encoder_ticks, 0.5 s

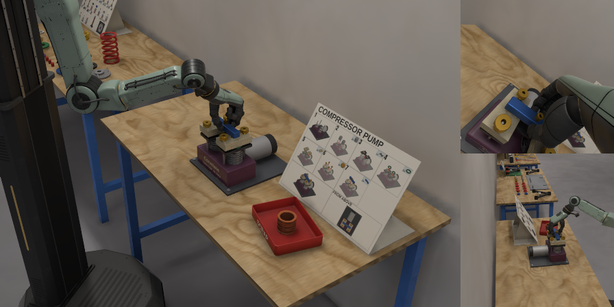R joints -14 1 109 25 -79 -37, 502 210 188, 0 3 -100, 59 81 2, 18, tips 19 38 148, 31 76 149, 8 75 150, -13 52 67. Torso joints 829. Base. Camera 1029 -1315 1103, -27 80 -54, 95 31 -1
1888,2056,3284,2328,1144,1625,18,19,38,148,31,76,149,8,75,150,-13,52,67,829,0,0,2048

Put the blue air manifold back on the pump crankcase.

1887,2055,3281,2328,1149,1623,25,19,33,148,31,80,150,8,80,150,-13,52,67,829,0,0,2048
